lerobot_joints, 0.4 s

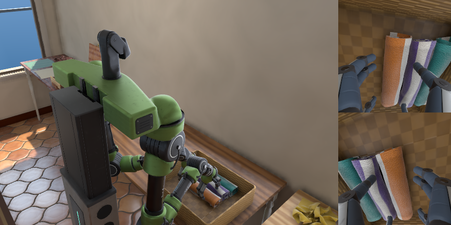R joints -14 -16 128 -17 -69 -158, 431 -170 877, 11 -1 -99, -98 14 -11, 81, tips 0 -49 146, 12 48 147, -12 48 147. L joints -44 -2 114 -32 -78 -137, 432 -24 876, 11 0 -99, 99 3 11, 81, tips 0 50 145, 12 -48 147, -12 -48 146. Torso joints 629. Base. Camera -424 -837 1920, 57 66 -48, 76 -65 1
{"right_j1.pos": -14.0, "right_j2.pos": -16.0, "right_j3.pos": 127.7, "right_j4.pos": -16.9, "right_j5.pos": -68.6, "right_j6.pos": -157.9, "right_grip.pos": 64, "right_thumb_x.pos": 0.0, "right_thumb_y.pos": -49.3, "right_thumb_z.pos": 145.7, "right_index_x.pos": 11.5, "right_index_y.pos": 48.5, "right_index_z.pos": 146.8, "right_middle_x.pos": -11.5, "right_middle_y.pos": 48.4, "right_middle_z.pos": 146.7, "left_j1.pos": -43.9, "left_j2.pos": -2.0, "left_j3.pos": 114.5, "left_j4.pos": -31.8, "left_j5.pos": -78.3, "left_j6.pos": -137.5, "left_grip.pos": 64, "left_thumb_x.pos": 0.0, "left_thumb_y.pos": 49.8, "left_thumb_z.pos": 145.5, "left_index_x.pos": 11.5, "left_index_y.pos": -48.4, "left_index_z.pos": 146.9, "left_middle_x.pos": -11.5, "left_middle_y.pos": -47.8, "left_middle_z.pos": 146.5, "t1.pos": 628.8, "forward.pos": 0.0, "left.pos": 0.0, "turn_left.pos": 0.0}

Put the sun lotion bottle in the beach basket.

{"right_j1.pos": -15.0, "right_j2.pos": -12.5, "right_j3.pos": 133.7, "right_j4.pos": -17.4, "right_j5.pos": -77.7, "right_j6.pos": -159.6, "right_grip.pos": 64, "right_thumb_x.pos": 0.0, "right_thumb_y.pos": -49.6, "right_thumb_z.pos": 145.6, "right_index_x.pos": 11.5, "right_index_y.pos": 48.1, "right_index_z.pos": 146.8, "right_middle_x.pos": -11.5, "right_middle_y.pos": 48.6, "right_middle_z.pos": 146.9, "left_j1.pos": -43.3, "left_j2.pos": -0.3, "left_j3.pos": 121.5, "left_j4.pos": -31.8, "left_j5.pos": -85.5, "left_j6.pos": -141.8, "left_grip.pos": 64, "left_thumb_x.pos": 0.0, "left_thumb_y.pos": 50.3, "left_thumb_z.pos": 145.9, "left_index_x.pos": 11.5, "left_index_y.pos": -48.3, "left_index_z.pos": 146.9, "left_middle_x.pos": -11.5, "left_middle_y.pos": -48.7, "left_middle_z.pos": 146.8, "t1.pos": 628.8, "forward.pos": 0.0, "left.pos": 0.0, "turn_left.pos": 0.0}
